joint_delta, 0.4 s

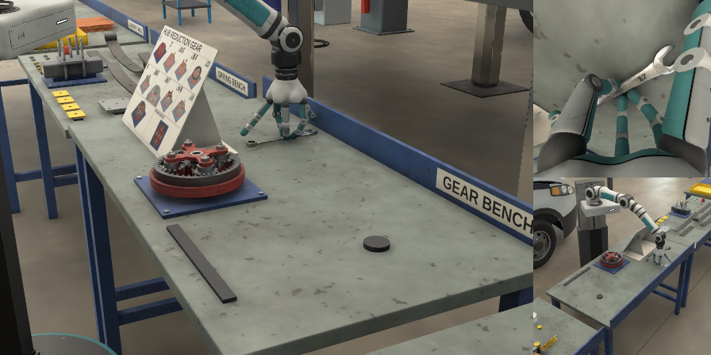R joints -34 84 44 0 51 83, 636 398 17, 0 0 -100, 66 -75 0, 18, tips 0 -17 147, 111 -36 131, 10 14 147, -10 14 147, -111 -36 131. Torso joints 864. Base. Camera 903 -1338 584, -17 91 -37, 98 18 -2

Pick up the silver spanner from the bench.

R500500499500500500491t500504499i502500498m498496499r504495500l498499498 B500500500
